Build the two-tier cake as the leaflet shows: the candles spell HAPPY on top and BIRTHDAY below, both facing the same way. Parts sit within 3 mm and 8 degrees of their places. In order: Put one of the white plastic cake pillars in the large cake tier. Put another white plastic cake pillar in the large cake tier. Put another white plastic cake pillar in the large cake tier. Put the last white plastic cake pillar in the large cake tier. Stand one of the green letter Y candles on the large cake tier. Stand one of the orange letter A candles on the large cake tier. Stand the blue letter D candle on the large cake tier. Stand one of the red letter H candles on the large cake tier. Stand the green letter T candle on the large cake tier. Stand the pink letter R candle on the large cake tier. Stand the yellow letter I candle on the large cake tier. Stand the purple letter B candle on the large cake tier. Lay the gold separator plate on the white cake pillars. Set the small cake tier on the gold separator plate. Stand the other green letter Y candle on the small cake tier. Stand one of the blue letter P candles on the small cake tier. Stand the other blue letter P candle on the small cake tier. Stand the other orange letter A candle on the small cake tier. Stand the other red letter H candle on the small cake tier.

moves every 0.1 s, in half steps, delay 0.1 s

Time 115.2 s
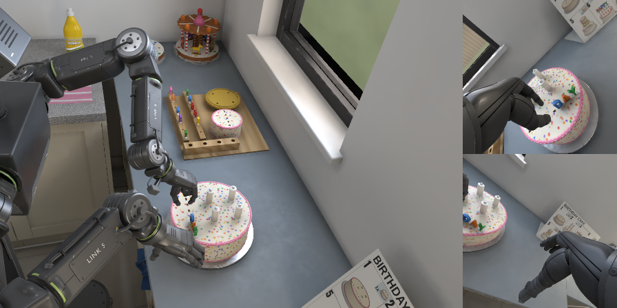C543 R486701382500600500600500509080t513490603i518589604m503590605r489590602l476588586e420657317 L489721438502600499402502478010t513477604i513444606m505464562r492467556l483467550e449643501

B472545473
B477538476
B484528482
B492514491
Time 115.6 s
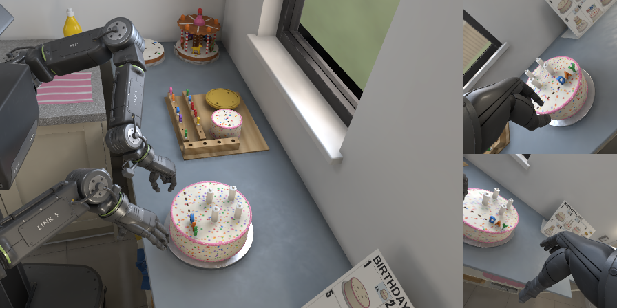C543 R470701390500600500600500502080t513490603i518589604m503590605r489590602l476588586e399657330 L476721446502600499401502485010t513477604i513444606m505464562r492467556l483467550e442644510

hold
hold
hold
hold
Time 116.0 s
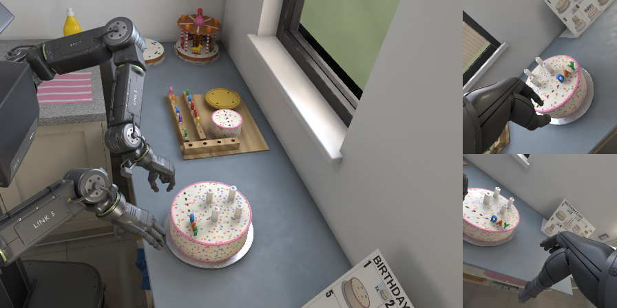C543 R471702389500600500600500501080t513490603i518589604m503590605r489590602l476588586e398657330 L477722445501600499401501485010t513477604i513444606m505464562r492467556l483467550e442644511

hold
hold
hold
hold
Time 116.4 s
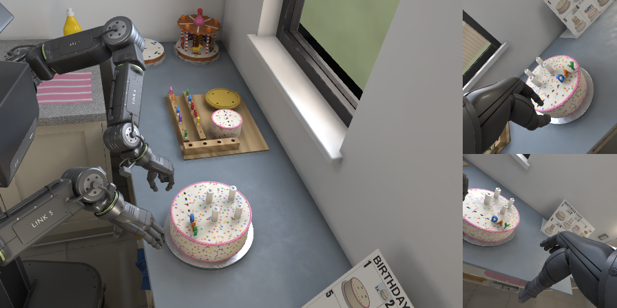C543 R470701390500600500600500502080t513490603i518589604m503590605r489590602l476588586e398657330 L476721446502600499401502485010t513477604i513444606m505464562r492467556l483467550e441644511

hold
hold
hold
hold
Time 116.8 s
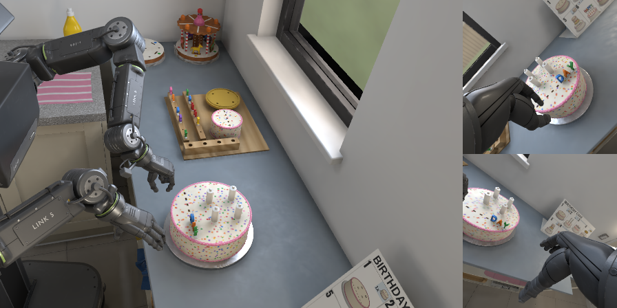C543 R470701389500600500600500501080t513490603i518589604m503590605r489590602l476588586e398657330 L477721446502600499401501485010t513477604i513444606m505464562r492467556l483467550e441644511

L497498505
L500502518
L503504540
L505506572500498500500
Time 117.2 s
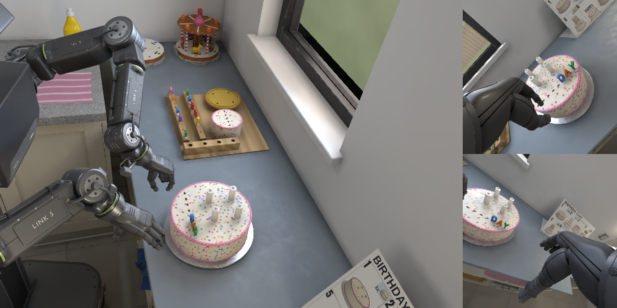C543 R470701389500600500600500501080t513490603i518589604m503590605r489590602l476588586e398657330 L477721448502600499401501485010t513477604i513444606m505464562r492467556l483467550e441644513

L507510601500496500500e485498581
L508512623e476500597
L508514633500496500500e468502607
L510514639500496500500e461506611
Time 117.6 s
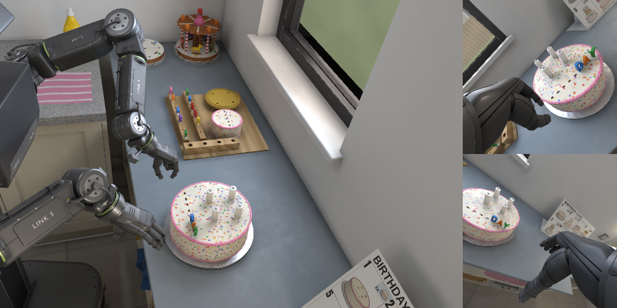C543 R470701390500600500600500502080t513490603i518589604m503590605r489590602l476588586e398657330 L479723466502600499401502483010t513477604i513444606m505464562r492467556l483467550e438644528

L510514639500496502500e456524618
L508514641500496502500e449538622
L508516641500496502500e441552623
L510516641502496500500e433560617
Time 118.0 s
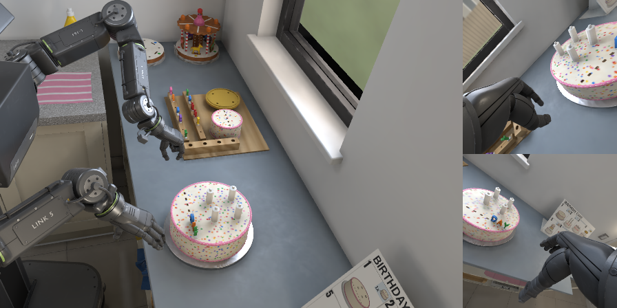C543 R470701389500600500600500502080t513490603i518589604m503590605r489590602l476588586e398657330 L481726489501600498402501481010t513477604i513444606m505464562r492467556l483467550e430649548

L510516641502496500500e425566608
L510516641502496500500e419570599
L510514641502494500500e418566585
L510514641e421550568
